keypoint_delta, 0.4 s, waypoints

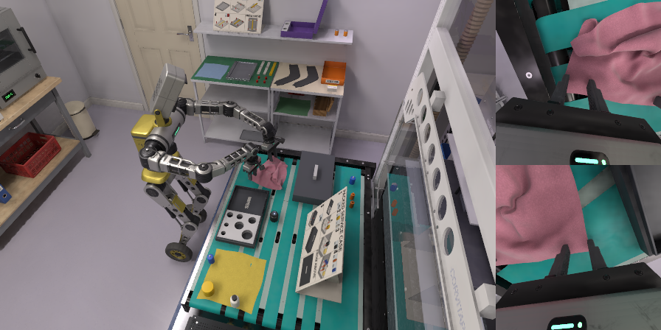R -24 1352 1232, 0 100 0, -60 0 -80, 34. L 104 1350 1377, 19 97 -16, -65 0 -76, 34. Base. Camera 1370, -3 71 70, 100 4 0

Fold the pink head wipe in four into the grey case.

R503508503495500490508500508 L497508496508500508493500492 B499500500
